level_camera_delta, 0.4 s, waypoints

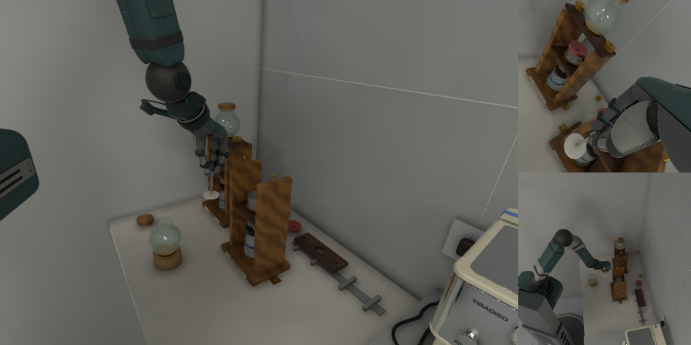R -102 268 611, -1 100 0, 58 1 81, 3, tips 15 35 124, 21 53 126, 4 52 126. Base. Camera 540, 2 41 91, 100 -4 0

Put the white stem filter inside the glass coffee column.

R584484499500515499497t501511497i499493497m500497498 B500500500
